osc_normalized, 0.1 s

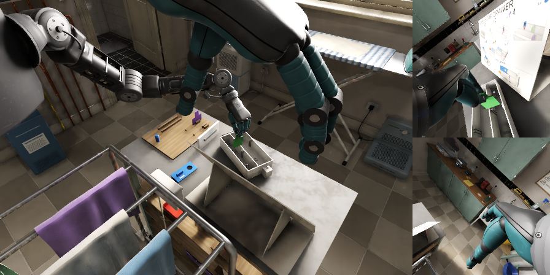R 658 -44 663, 0 0 -100, 100 0 0, 96, tips 15 -12 123, 21 106 124, 4 106 125, -13 107 122. L 528 498 139, 11 -10 -99, -83 53 -15, 0, tips 15 -41 124, 17 -52 126, 6 -45 63, -10 -43 56. Base. Camera 697 -222 806, -29 67 -68, 93 37 -3

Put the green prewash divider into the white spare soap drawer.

[0.000, 0.000, 0.000, 0.000, 0.000, 0.000, -1.00, 0.000, 0.000, 0.000, 0.000, 0.000, 0.000, 0.000, 0.000, 0.000, 0.000, 0.000, 0.000, 0.004, -0.002, -0.022, 0.000, 0.004, -0.008, 1.00, 0.000, 0.000, 0.000, 0.000, 0.000, 0.000, 0.000, 0.000, 0.000, 0.000, 0.000, 0.000, 0.000, 0.000, 0.000]
